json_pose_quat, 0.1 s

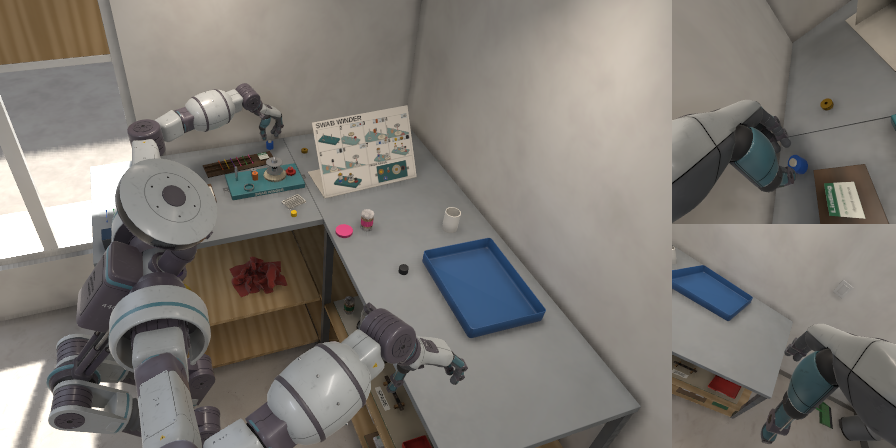R 662 -495 315, 0 0 -100, 100 0 0, 119, tips 21 -14 152, 30 130 154, 6 130 155. L 581 958 76, -7 11 -99, -87 -50 1, 36, tips 21 -30 154, 34 -86 155, 9 -87 154. Base. Camera 239 -1111 1387, 23 72 -66, 96 -27 4
{"right": {"position": [0.662, -0.495, 0.315], "rotation": [0.000, 0.707, 0.707, 0.000], "gripper": 0.119, "thumb": [0.021, -0.014, 0.152], "index": [0.030, 0.130, 0.154], "middle": [0.006, 0.130, 0.155]}, "left": {"position": [0.581, 0.958, 0.076], "rotation": [0.029, -0.863, 0.500, 0.060], "gripper": 0.036, "thumb": [0.021, -0.030, 0.154], "index": [0.034, -0.086, 0.155], "middle": [0.009, -0.087, 0.154]}, "base": [0.000, 0.000, 0.000]}

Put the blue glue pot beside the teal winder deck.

{"right": {"position": [0.661, -0.496, 0.315]}, "left": {"position": [0.582, 0.961, 0.072], "rotation": [0.037, -0.863, 0.500, 0.062], "gripper": 0.037}}
